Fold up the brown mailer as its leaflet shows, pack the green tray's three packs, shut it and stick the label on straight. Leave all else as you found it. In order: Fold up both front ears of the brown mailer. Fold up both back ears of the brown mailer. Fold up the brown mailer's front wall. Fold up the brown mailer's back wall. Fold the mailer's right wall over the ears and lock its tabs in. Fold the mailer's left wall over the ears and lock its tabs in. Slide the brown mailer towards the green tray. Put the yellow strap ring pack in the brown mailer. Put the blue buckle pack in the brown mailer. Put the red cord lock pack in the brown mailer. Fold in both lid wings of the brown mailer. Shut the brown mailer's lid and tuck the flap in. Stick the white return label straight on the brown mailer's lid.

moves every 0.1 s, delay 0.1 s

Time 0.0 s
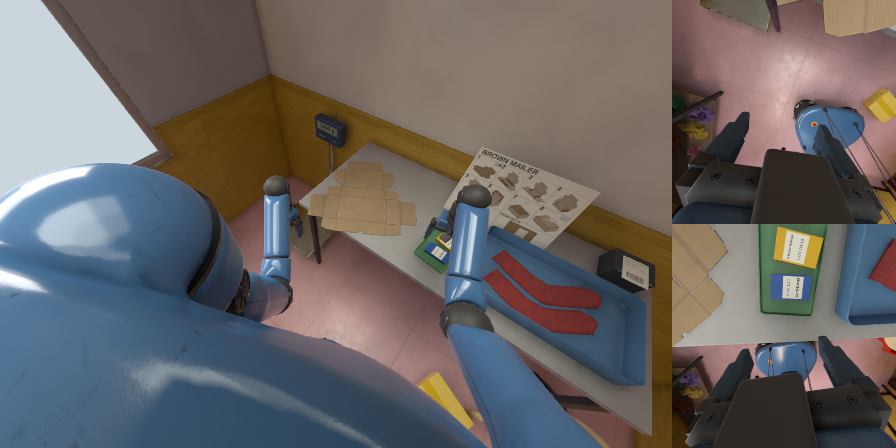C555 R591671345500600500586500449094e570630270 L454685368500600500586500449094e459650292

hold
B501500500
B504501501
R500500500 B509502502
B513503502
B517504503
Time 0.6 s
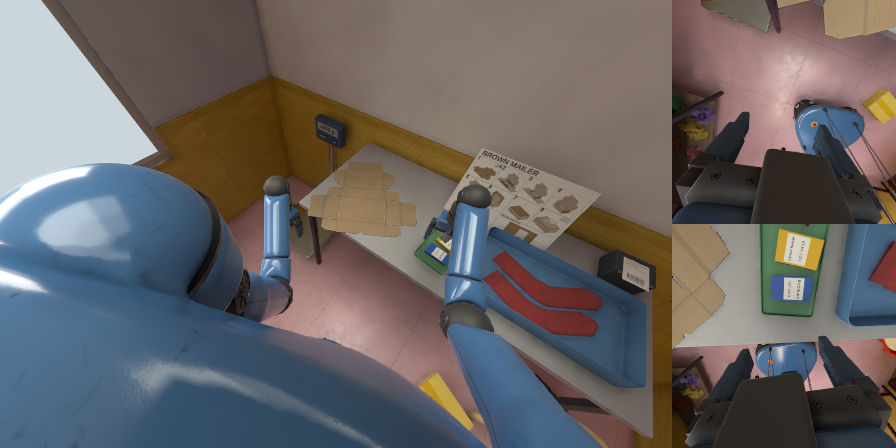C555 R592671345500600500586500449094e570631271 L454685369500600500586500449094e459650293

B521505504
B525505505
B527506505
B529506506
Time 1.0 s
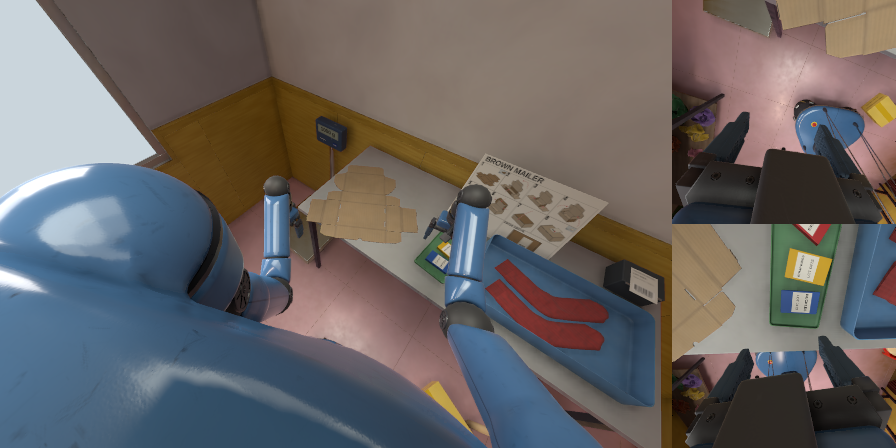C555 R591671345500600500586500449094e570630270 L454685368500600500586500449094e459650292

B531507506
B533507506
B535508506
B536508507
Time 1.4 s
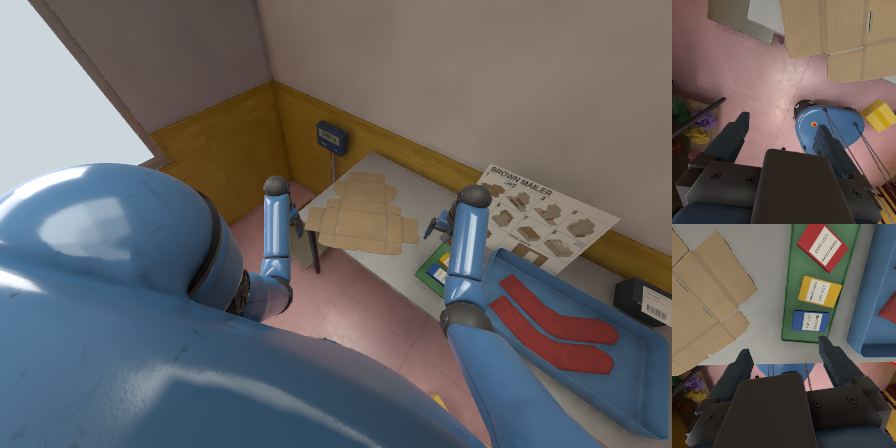C555 R591671345500600500586500449094e570630270 L454685368500600500586500449094e459650292

B535508507
B534508507
B534508507
B533507506
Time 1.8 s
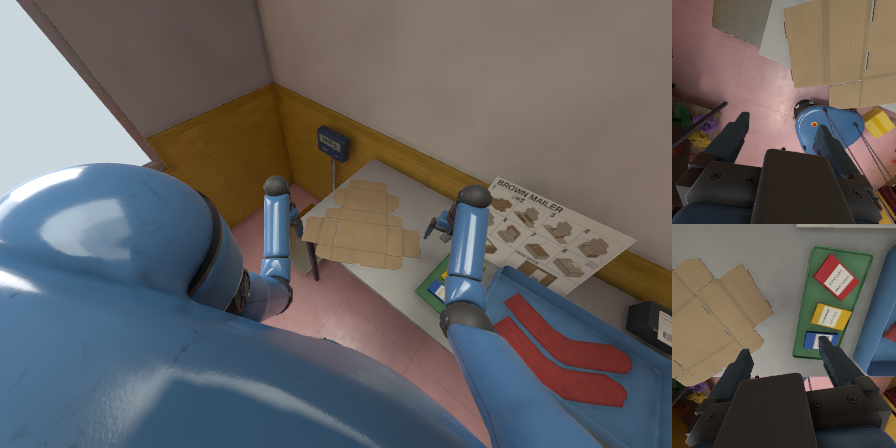C555 R591671344500600500586500449094e570630270 L454685368500600500586500449094e458650292

B531506506
B528506505
L500499499 B525506505
B522505504
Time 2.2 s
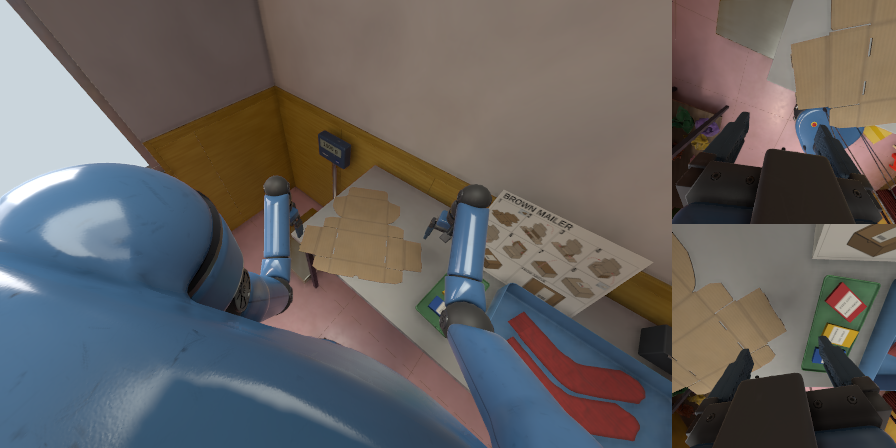C555 R591671344500600500586500449094e570630270 L454685368500600500586500449094e458650292

B518504504
B514503503
B510502502
B507501501
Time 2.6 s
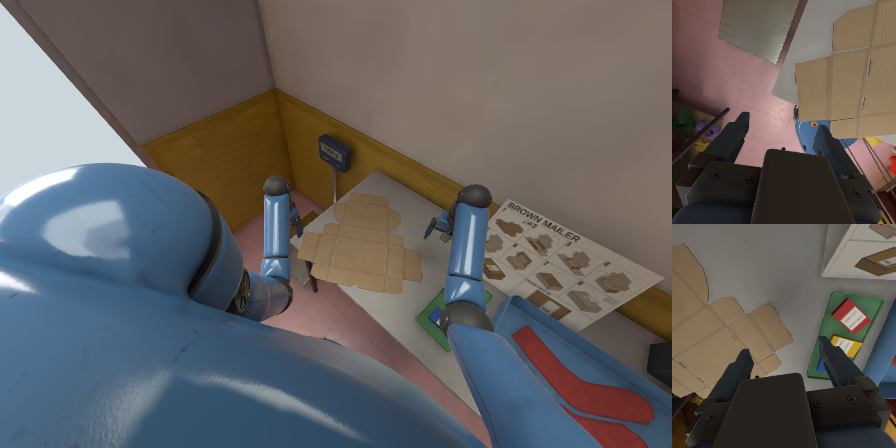C555 R591671344500600500586500449094e570630269 L454685368500600500586500449094e459650292

hold
hold
hold
hold
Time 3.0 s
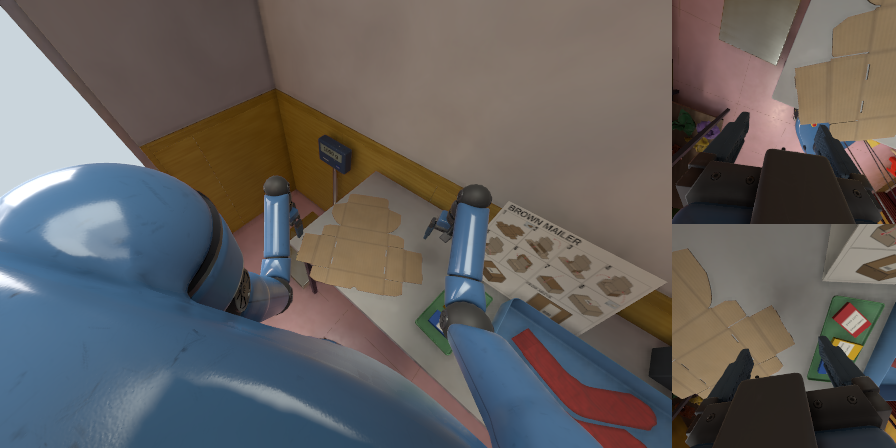C555 R591671345500600500586500449094e570630270 L454685368500600500586500449094e458650292

hold
hold
R494506493500497500460 L505502492502498500460
R487513484500494500460 L509505482503495500460
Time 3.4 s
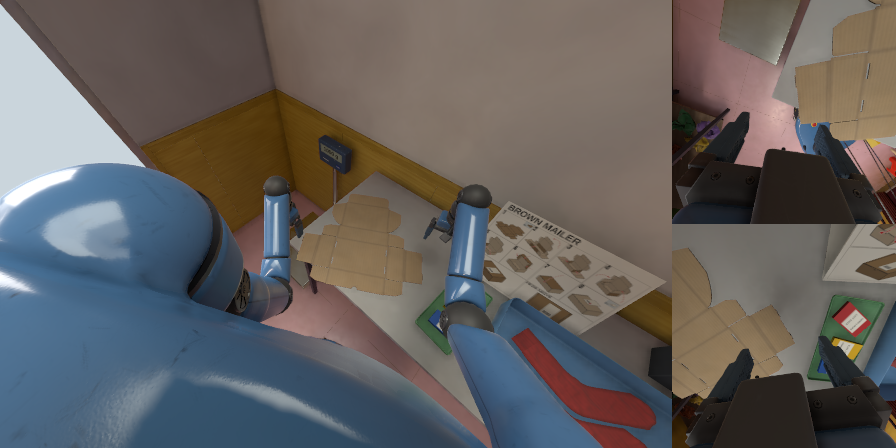C555 R591671345500600500586500449094e570630270 L454685368500600500586500449094e459650292

R479520474500490500460 L514507472502493500460
R474525468500487500460 L518509464500491500460
R470531464500485500460 L521513459498489499460
R469534464500485500460 L521516459497489499460
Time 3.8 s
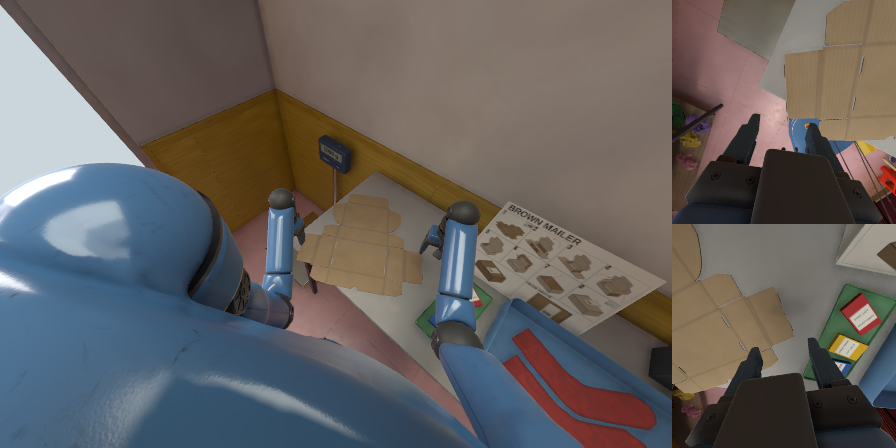C555 R583680335500600500592500462059e565639259 L460688357500600502591501458059e460653279

R472537467500487500460 L519522464498490500460
R477539473500489500460 L516527470499492500470
R485538482500493500461 L511529480500495500500
R492533491500496500500 L505527490500497500500
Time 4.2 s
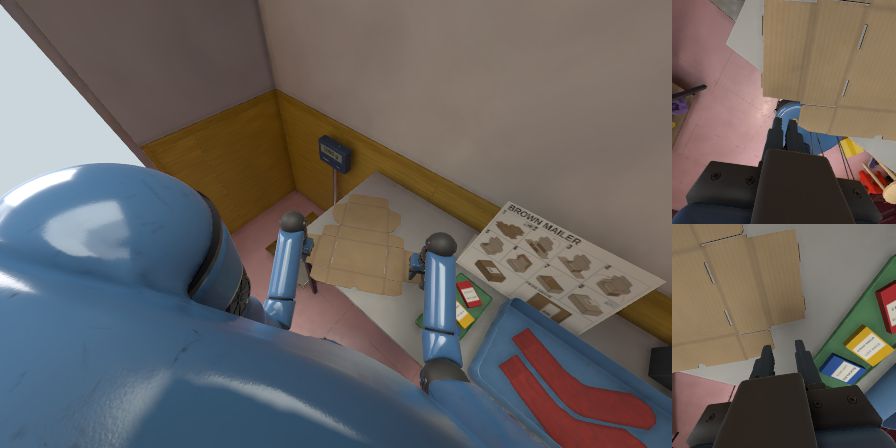C555 R571696321500600500598500481025e558648242 L469698341500600500596500472001e460654263

R497524497 L502520497
R499515499 L501512500
R500507500 L500506500
hold
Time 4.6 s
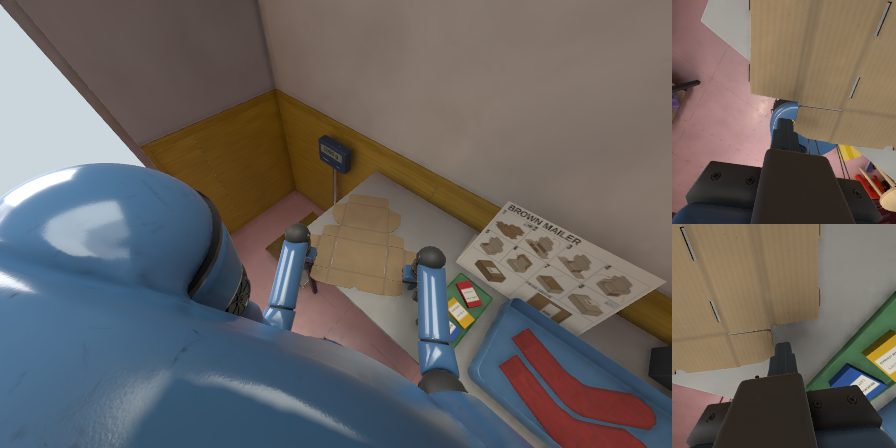C555 R569707318500600500599500485000e557650239 L470707338499600500597500475000e459654260

hold
hold
R500500500
R500502500 L500501500
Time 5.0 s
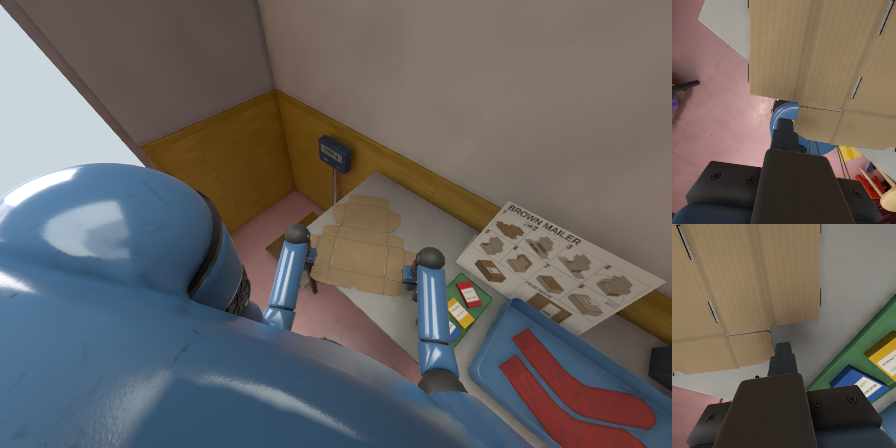C555 R569707318500600500599500485000e557650239 L470707338500600500597500475000e459654260

R499510500 L502510500
R498517500 L503518500
R498516500 L503516500
R498510500 L503510500
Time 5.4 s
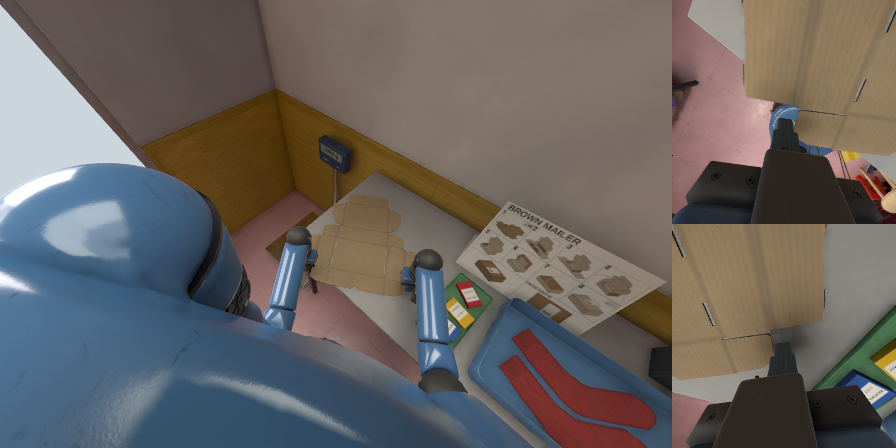C555 R568712318500600500599500485000e557650239 L471712338500600500597500475000e459654260

R496504500 L504504499
R494501501 L506501498
R494500501 L505500498
R495500500500501501500 L503499500500501499500
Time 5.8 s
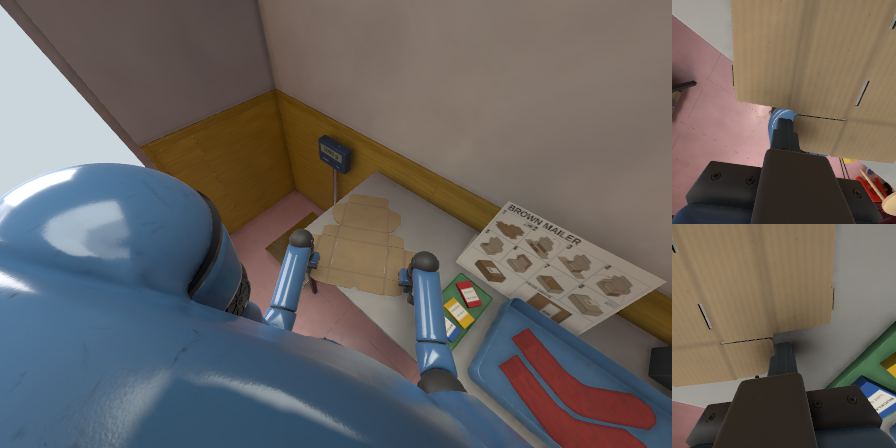C555 R567714318501600500599499485000e556650239 L473714338499600500597500475000e459654260

R494500494500503501500 L502499502500504499500
R492499486500505501500 L502499503500506499500
R490499480500507501500 L503499505500508499500
R488499476500509501500 L503499506500510499500
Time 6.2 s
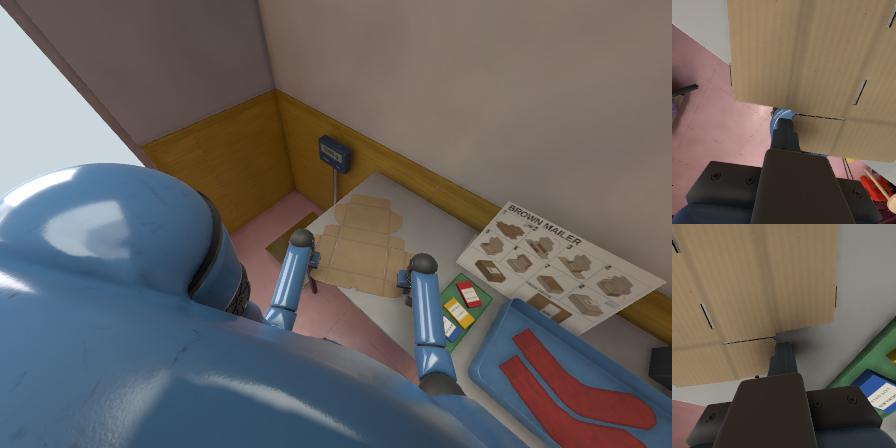C555 R565714315501600500598499480000e556651236 L473714339499600500596501470000e459654260

R487500475500510501500 L504499507500512499500
R486500475500511501500 L504500507500512499500
R485500476500511501500 L505500507499511499500
R486499478500509501500 L506500507499511499500
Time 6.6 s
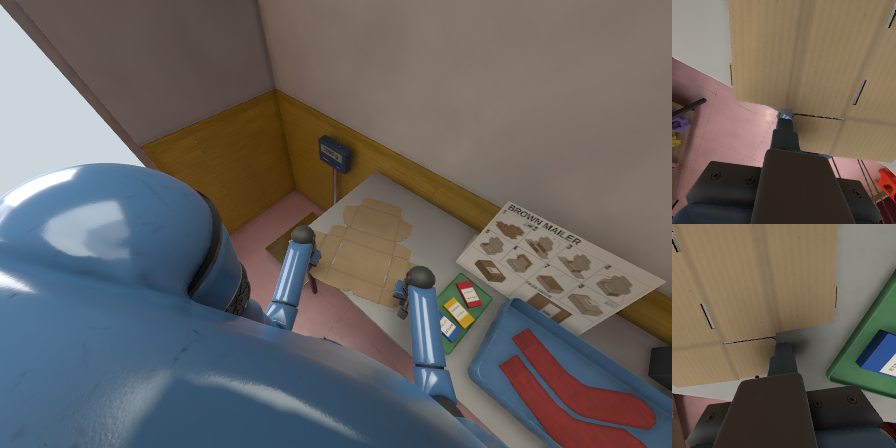C555 R561714305501600500594499465000e554653225 L473714342499600500590501456000e460654263

R487499482501508502500 L506500506500510499500
R489499486501507501500 L505500503500508499500
R493498493503503500500 L504498501502505497500
R496495499506500498500 L503495499505502495500
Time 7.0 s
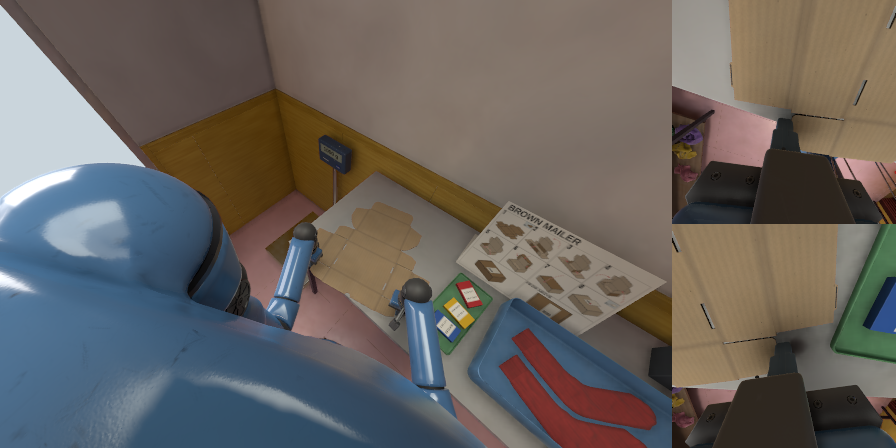C555 R557714296501600500588499452000e553654216 L474714345499600500583501445000e460654266

R497492502510500496500 L503493498508500493500
R496489503513501495500 L504491497510499490500
R494487503515505499500 L505488495508495488500
R492485504515508504500 L507486494503493486500
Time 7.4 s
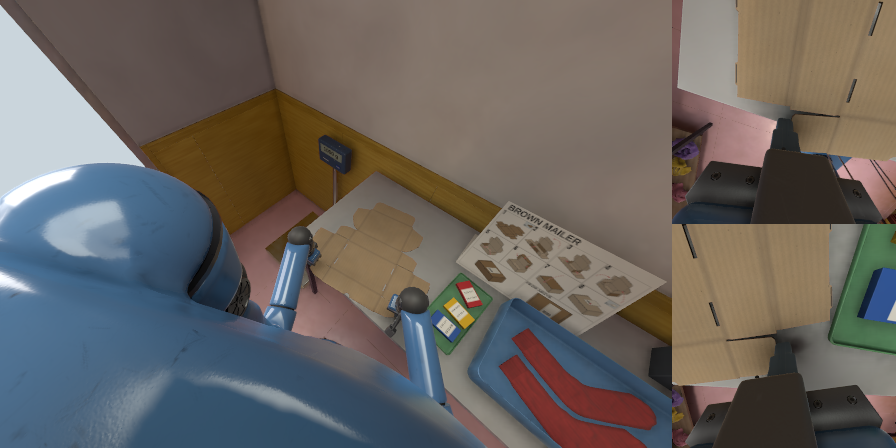C555 R556711295508599512587499451000e553654208 L475711345508599512583500445000e459654259

R489485507513505509500 L511486493498495485500
R486485510510501513500 L514487491493498485500
R481487513507499515500 L518489488489501487500
R478491515504497516500 L522492486487504490500
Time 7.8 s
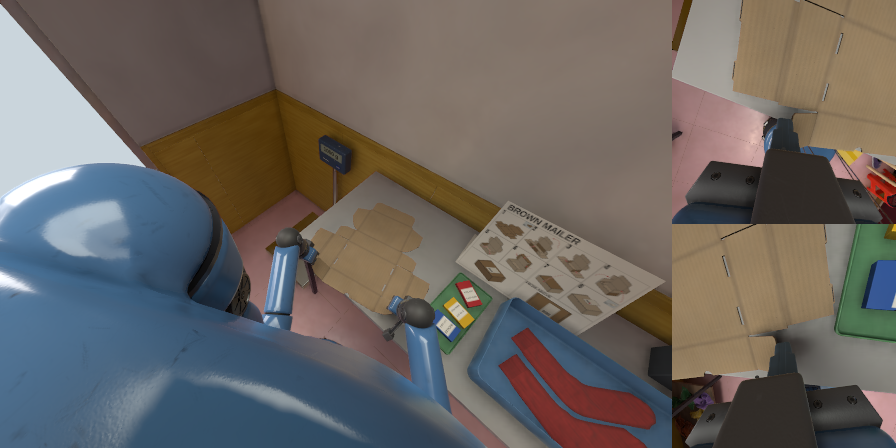C555 R553705298499596529582517446000e553653202 L478704344526596513586483451000e460653257

R478492515499496513500 L522493488488505494500
R478495514496495510500 L522496487489505498500
R477500513495495507500 L523500485491504502500
R478505513494497505500 L523504485492503503500
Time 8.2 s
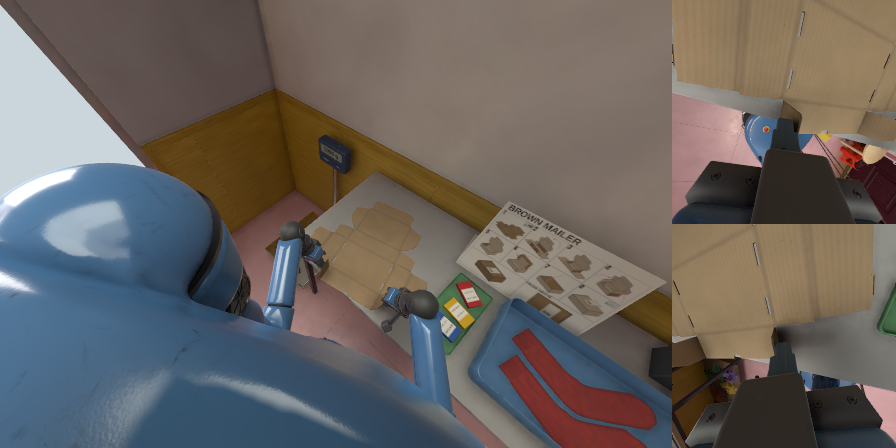C555 R543702303479594528580533450000e553654207 L488702337535593494580467451000e460654261

R478510513494498504500 L522510486493503503500
R479515513494498504500 L520515488494502503500
R482519511 L518518489497501502500
R486519509499499501500 L515518491
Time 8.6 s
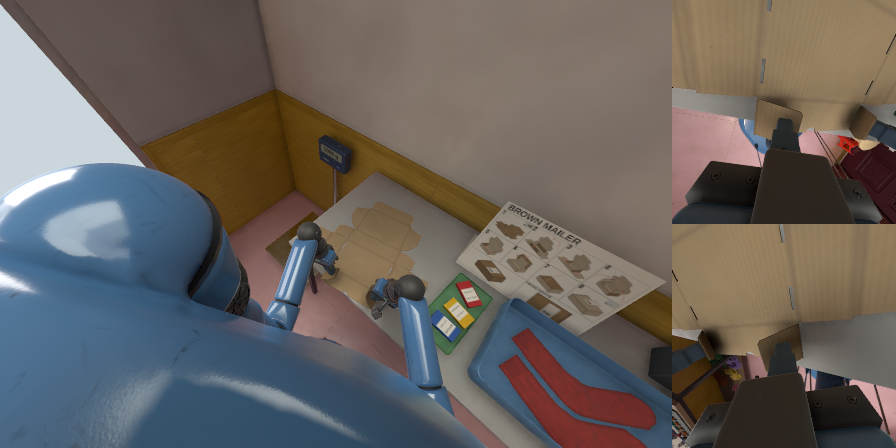C555 R533706309472594519580534450000e553654219 L498706331529594483580466451000e460654264

R492511505 L508512494
R497503501
hold
hold
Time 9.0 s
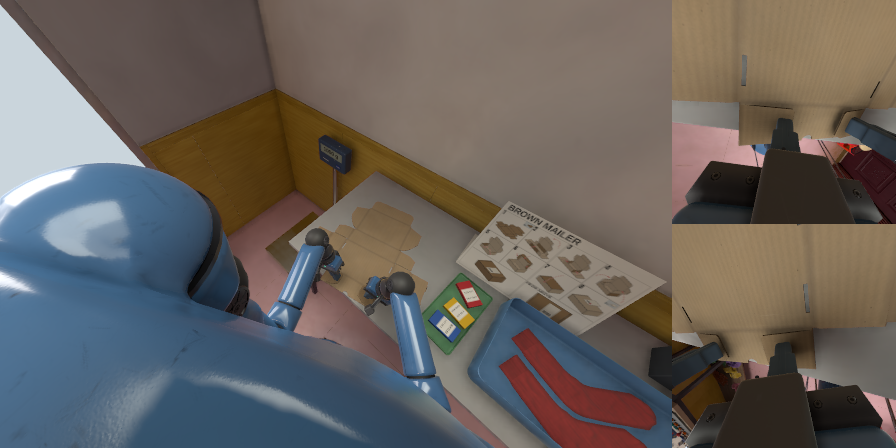C555 R529711312471594518580534451000e552653222 L502711329529594482580466451000e459654263

R502489500498500497500 L496490504501500502500
R505476499496501493500 L490478508504500506500
R513465495494500489500 L482467514507501510500
R524461490491500486500 L475462521508501513500
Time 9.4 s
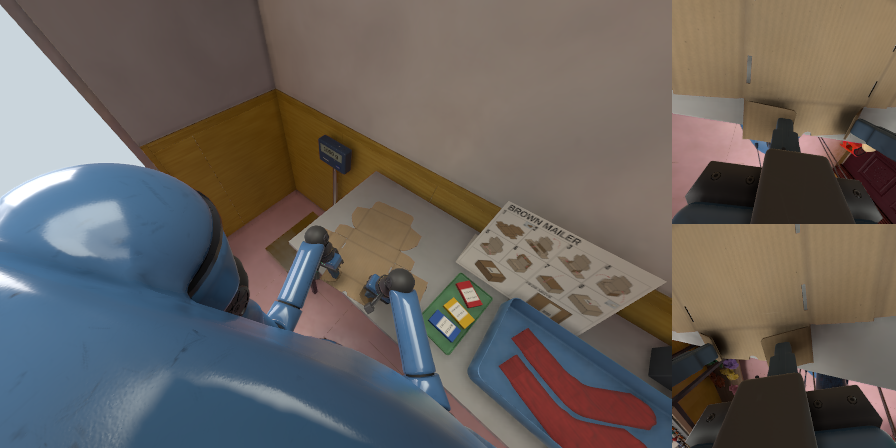C555 R530706312476596515581529449000e552653223 L499706330525596485582471450000e459654263

R540469494491500486500 L472468535508500514500
R553482502492500487500 L475480548508500514500
R556496515494500491500 L487495557506500510500
R554507527496499495500 L499506561503501506500
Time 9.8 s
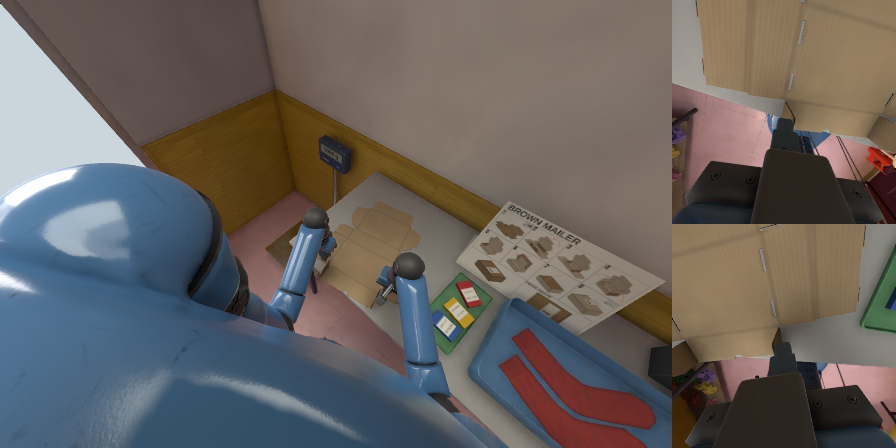C555 R546693310495600504585506448000e552652230 L489693345506600497585494447000e462654273

R549512535498498497500 L509511561501502503500
R545514539499498498500 L515514559501502501500
R543514538500498499500 L517514556501502500500
R540514536501498500500 L516514552501502500500
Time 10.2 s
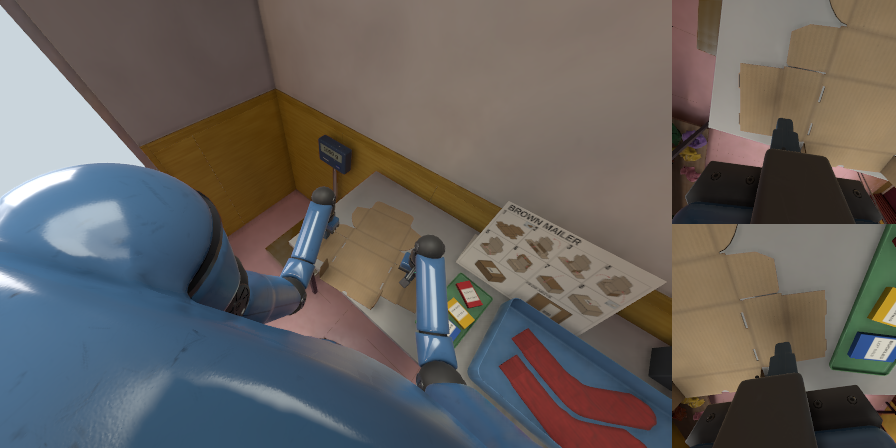C555 R567698323500600499586500449000e557647245 L491698370500600499584500445000e468649295

R533515530501498500500 L513515543501502500500
R525515522 L510516532
R514514513 L506515518
R505512505 L502512507
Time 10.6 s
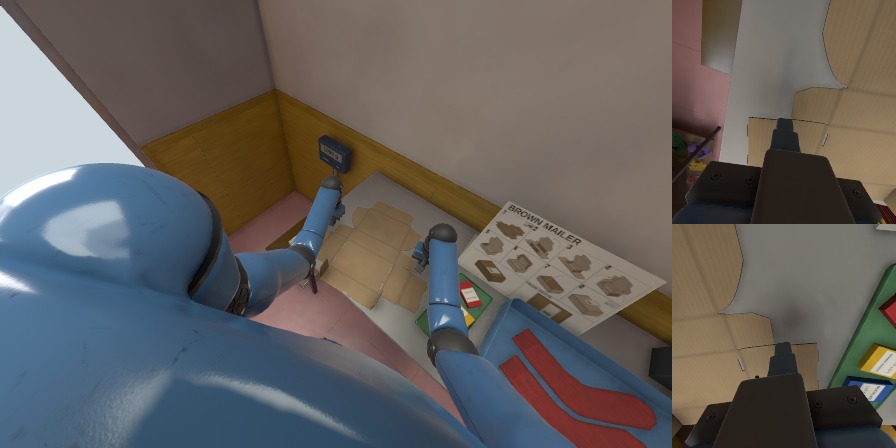C555 R582704336499600499587500451000e564640259 L497704389499600499582500443000e474640313

R501507500 L500506501
L500501500
hold
L500500499500501500500
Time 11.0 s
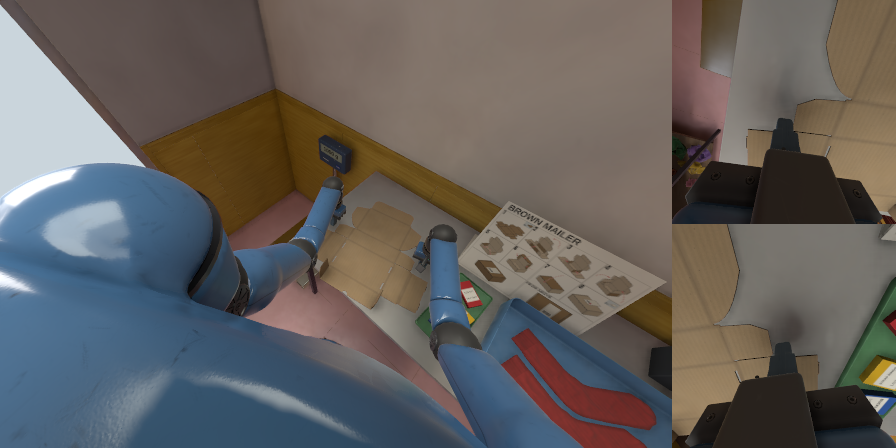C555 R583708338500600500587500451000e565638261 L497708391500600500582500443000e475638315

hold
L500500500
R499501500 L500501500
R498509501 L501509500
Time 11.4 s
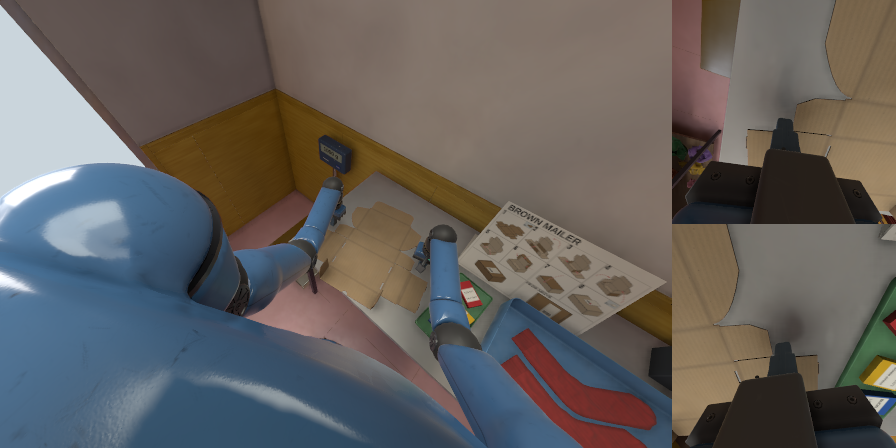C555 R583708338500600500587500451000e565638261 L497708391500600500582500443000e475639315

R497517502 L502517500
R497516502 L502516501
R497510502 L502510500
R496504502 L503504498
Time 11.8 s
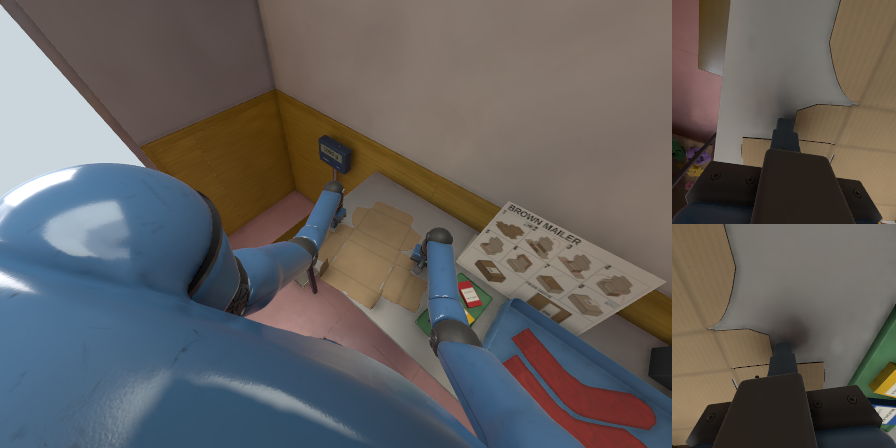C555 R582713339500600500587500451000e565637263 L498713391500600500582500443000e475637317

R494500503 L505501496
R495500503 L505501497
R497500502 L504500498
R498498502503500499500 L503498498502501498500
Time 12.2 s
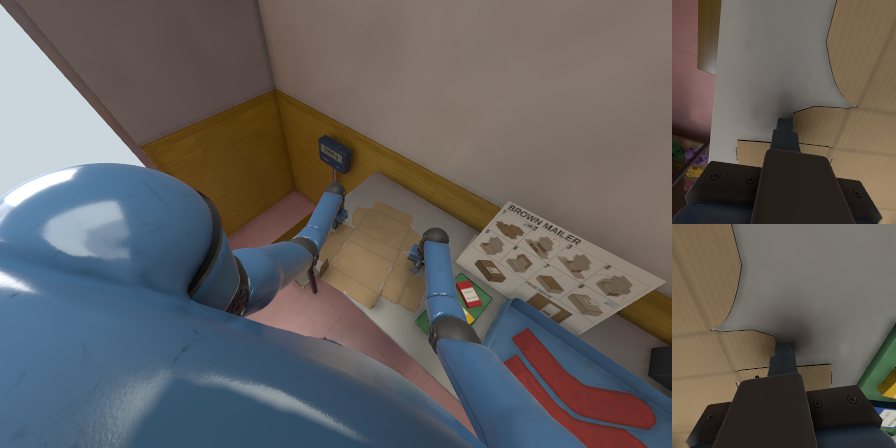C555 R581714340500600500587500451000e564636264 L499714391500600500582501443000e476637317

R498495502506500497500 L503496498505501496500
R497491502510500495500 L503493497508500493500
R495489502513501494500 L504489496510499490500
R493487502515505498500 L505487495508495488500
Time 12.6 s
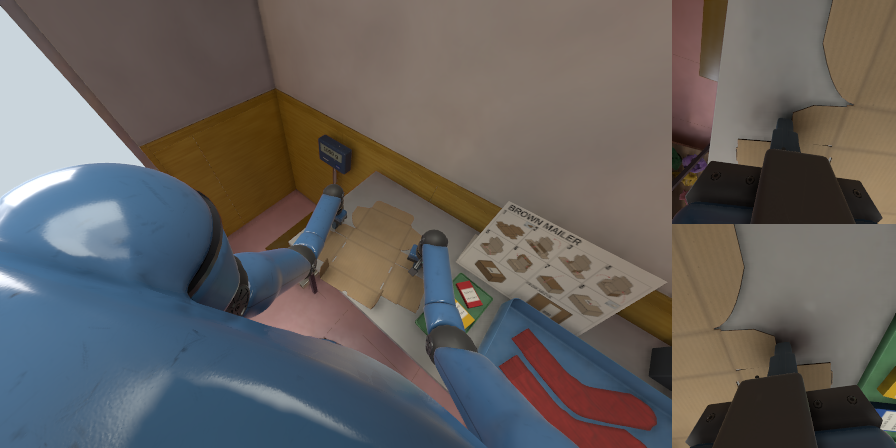C555 R580713340505600507587499451000e562640258 L499713390504600508582501443000e474641310

R492485504515508504500 L507486494503492486500
R490485506512505509500 L511486493498495485500
R486486509510501513500 L515487491493499485500
R482488512507499515500 L519490488489502487500
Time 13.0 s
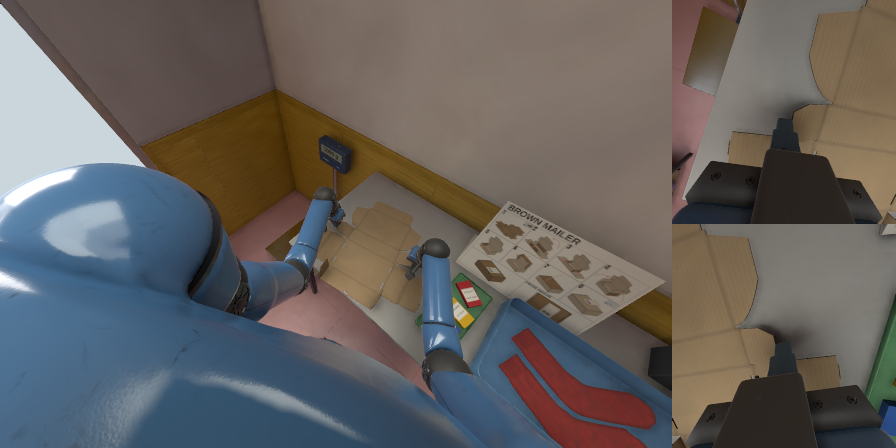C555 R578706341504596526582512444000e560646248 L502706390521596515586489450000e470646303

R478492514503497515500 L522493486487503490500
R479493515500496513500 L522493488488504495500
R478495514497495510500 L522495487489505499500
R478500514495496507500 L522500486491504501500
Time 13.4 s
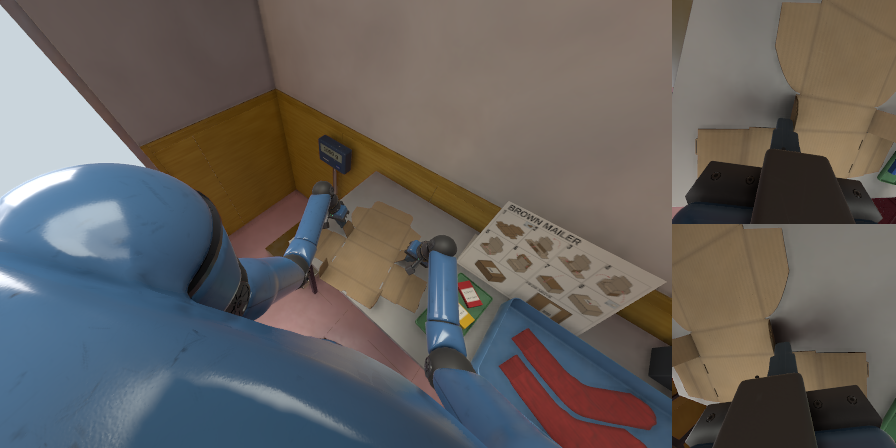C555 R569702346483594531580532448000e562645250 L510702383535594498581469450000e470644307

R478504514493496505500 L522504485493503503500
R478510513493497504500 L522510485493503504500
R479515513495498504500 L521515487494503503500
R482518511 L518518489497501502500
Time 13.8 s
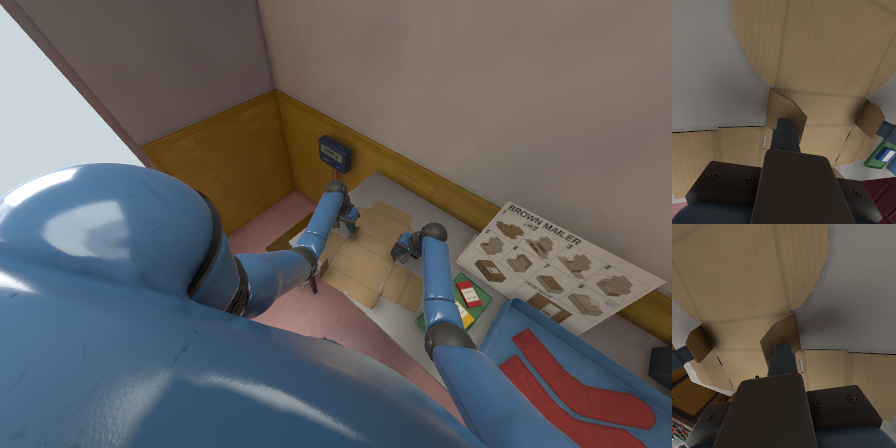C555 R560704353473594521580534450000e562638263 L520704377531594485580466450000e476641311

R485517509 L515518491
R492511505500500500500 L508511494
L502503497
hold
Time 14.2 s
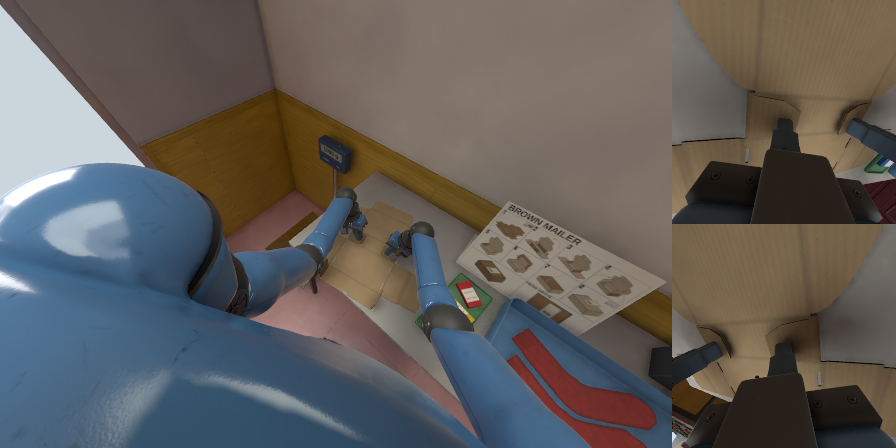C555 R554711356471594518579534450000e560632270 L526711373529594482580466450000e479639312

hold
hold
R503490498498500497500 L498493500
R507478496496500494500 L497484498500500501500
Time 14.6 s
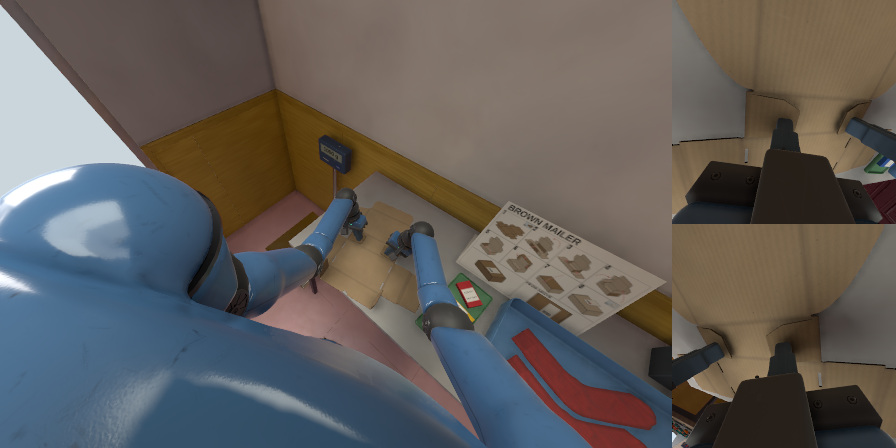C555 R554711357471594518579534450000e561632270 L526711373529594482580466450000e479640312

R514467492494500490500 L496476491500500500500
R519462484492499487500 L497472482499500497500
R511465471491500487500 L500475471496500494500
R498473458492500488500 L504481462494500491500
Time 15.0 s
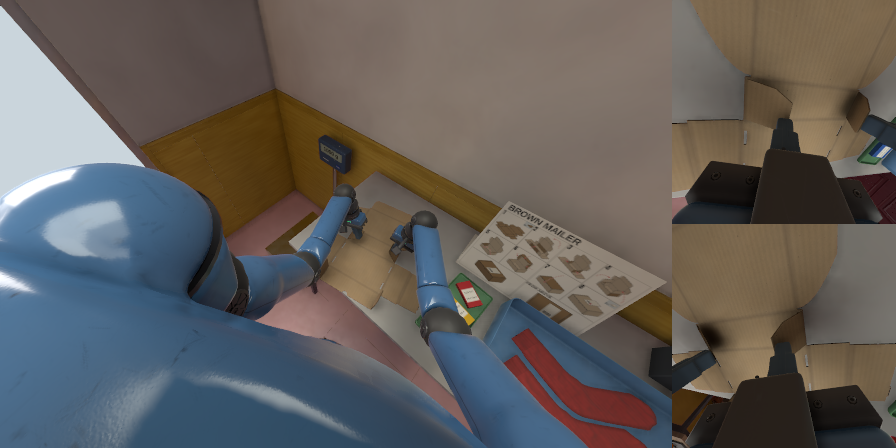C555 R559698353484598510584518448000e559634267 L525702369530594482579465450000e477643306

R484483452494500491500 L511491460493500489500
R474491450496500494500 L518499461492500489500
R470497450498500496500 L524505464492500489500
R469500451500500497500 L528509468493500489500
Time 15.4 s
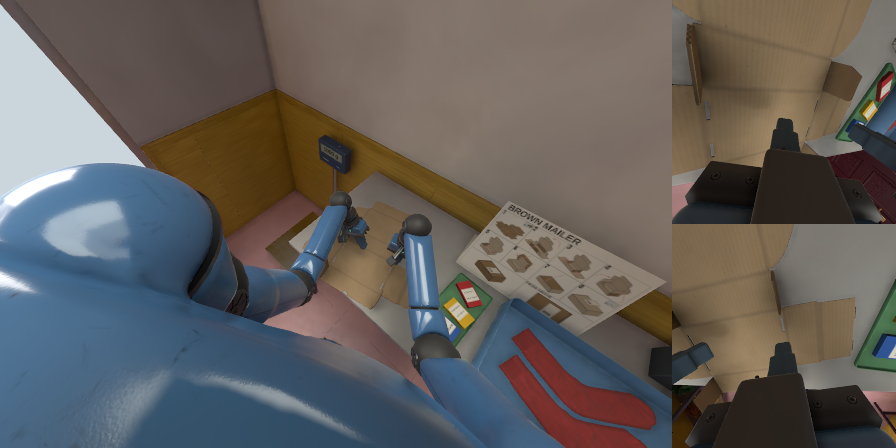C555 R554690333498600502585502447000e554644254 L530697353543586473573449455000e473648296

R469502451502500498500 L529512470494500490500
R470503451502500498500 L528514471494500490500
R471504452502500498500 L522519476495500492500
R472504455502500499500 L515524483497500494500
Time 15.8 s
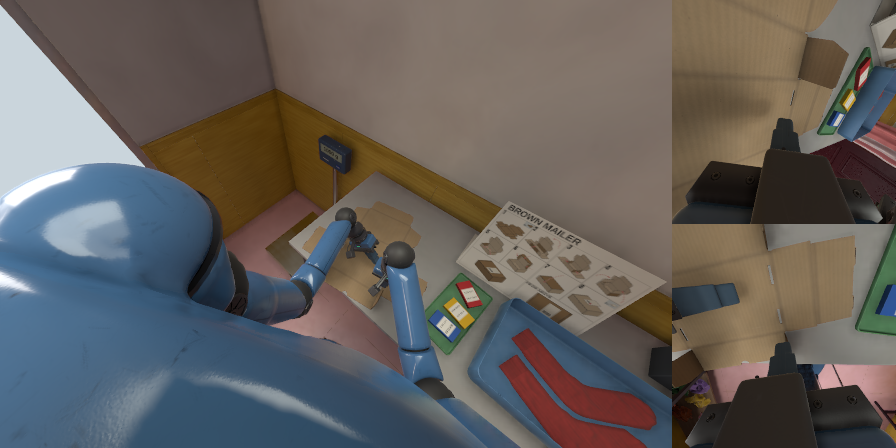C555 R540690312503600504585500447000e550651233 L542702339556575465564434460000e472650290

R477508464503500499500 L509525491498500496500
R483512474503500498500 L503522497
R490513484502500498500 L500515500
R494510491 L499510500
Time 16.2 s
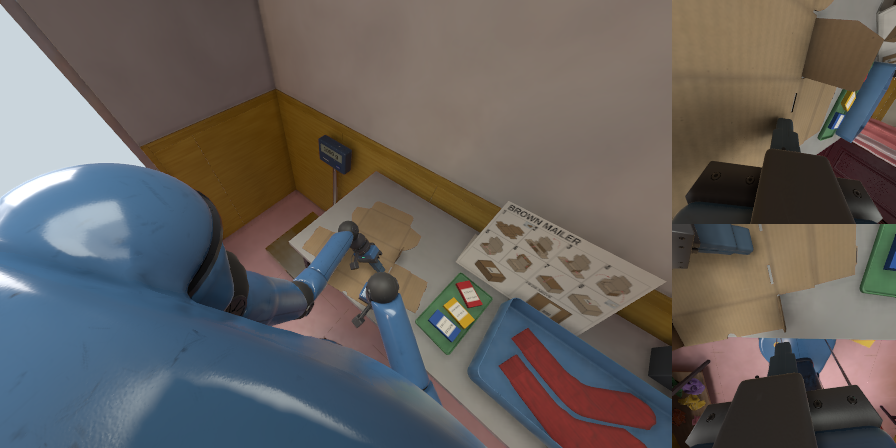C555 R531693296506599509585500447000e551654217 L547712335560570462560429463000e473650290

R498506497501500500500 L499510501
hold
hold
hold
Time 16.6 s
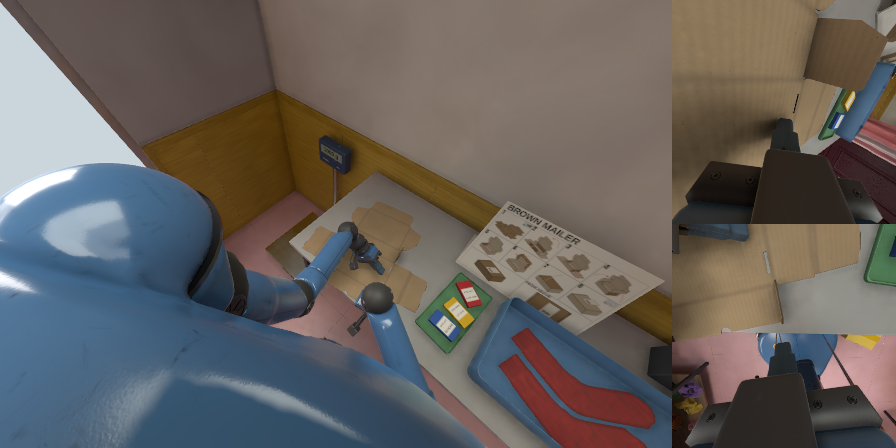C555 R529696294507599511585500447000e552654215 L547713336561569462559428463000e474650292

hold
hold
R501501503
R501501504
hold
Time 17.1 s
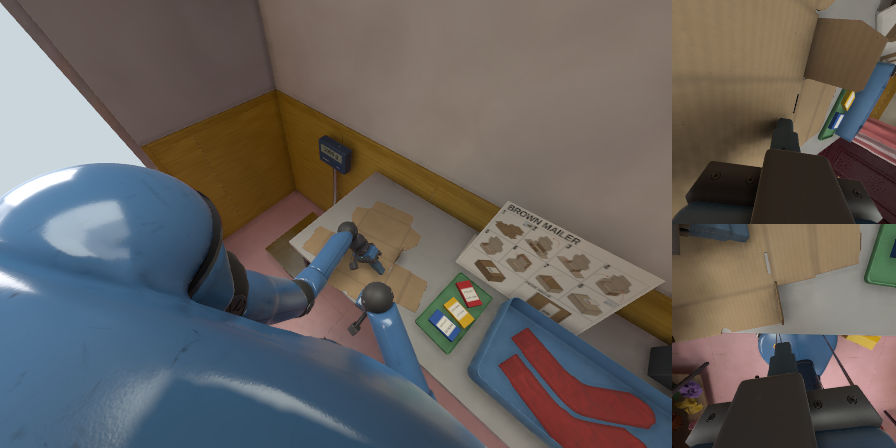C555 R529696294507599511585500447000e552654215 L547713336561569462558428463000e474650292

hold
hold
R502510503499500501500
R504520505498499501500
R504521505
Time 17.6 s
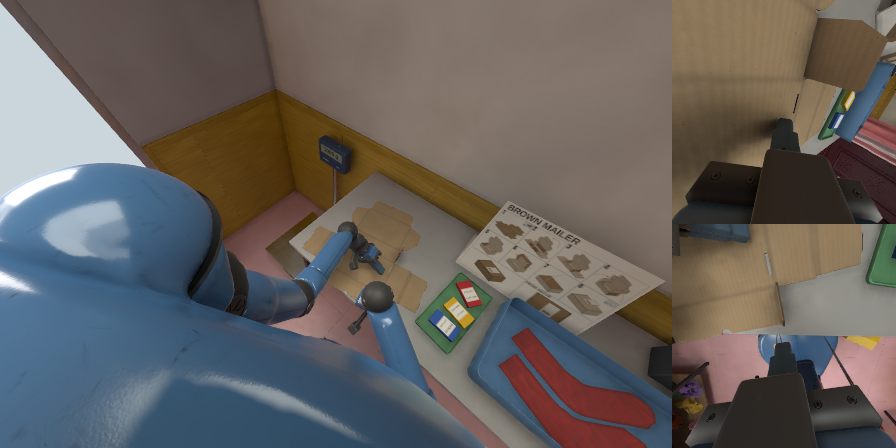C555 R530698295506599511585500447000e552654215 L547713336561569462558428463000e474650292

R503515505499500501500
R505502509496500502500
R508491515494500504500
R509486517494500504500
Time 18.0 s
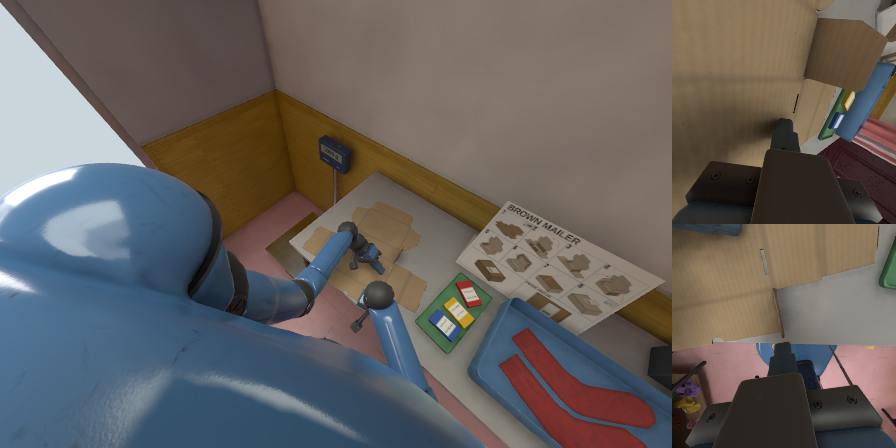C555 R531703297505600507585500447000e552654218 L547713336561569462558428463000e474650292

R510486518495500503500
R512488522
R514490526
R517495529
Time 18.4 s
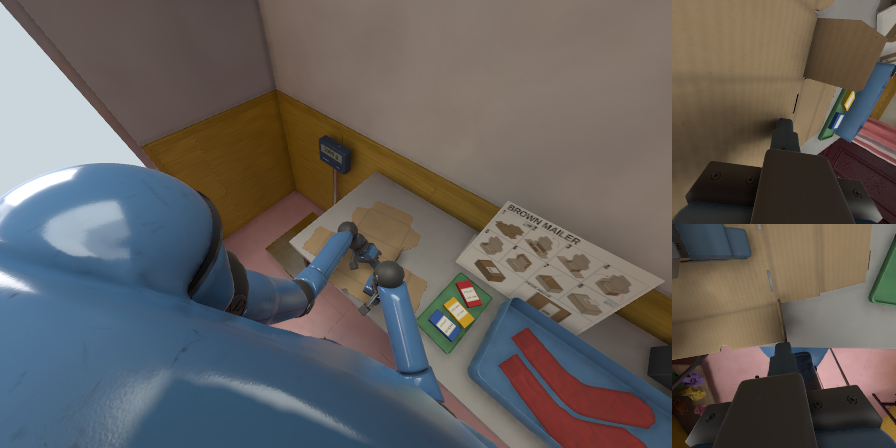C555 R535697304500600500585500448000e550653228 L547713336561569462558428463000e474650292

R518500531
R517506530 L499510500
R516511528
R515514524
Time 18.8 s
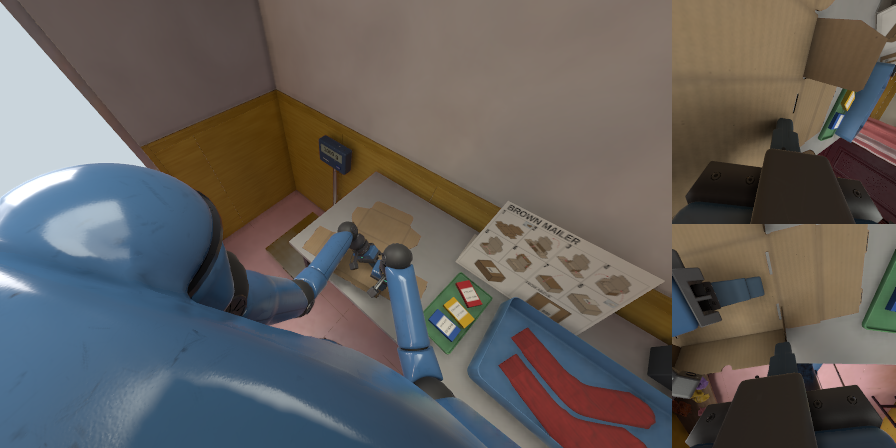C555 R542695316500600500585500447000e551650238 L547713336561569462558428463000e474650292

R512515520
R507513512 L500508500
R503510504 L499505500
L493493501501500503500
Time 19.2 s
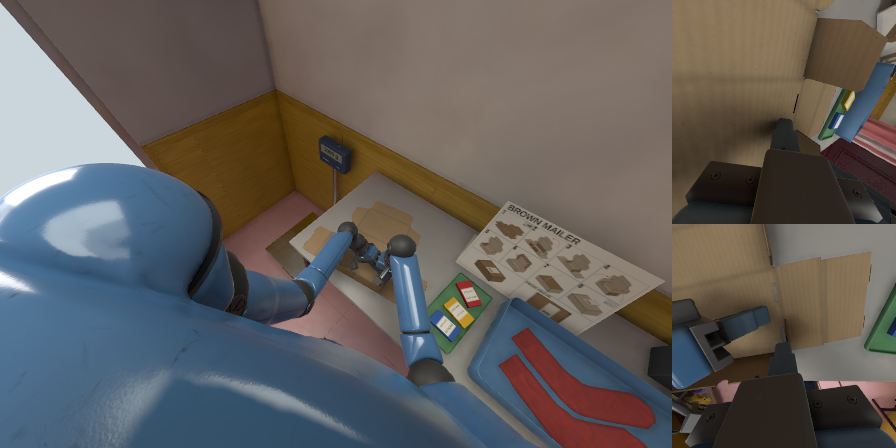C555 R546698324500600500585500447000e551648245 L547713336561569462559428463000e474650291

R500506500 L486479501502500504500
L481463502502500503500
L478455500501500503500
L477462487
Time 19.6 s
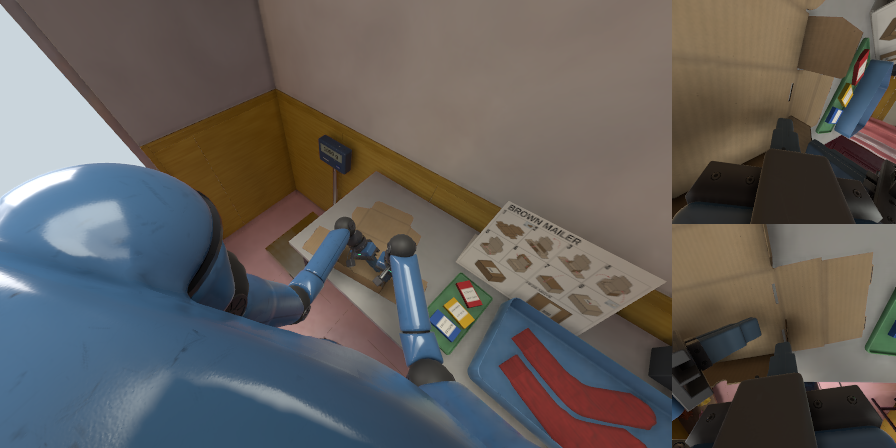C555 R546698323499600500585500447000e551648244 L542703335559572463561431462000e470651286

L478474473499500499500
L482492467
R500506500 L487507468498500498500
L493516479
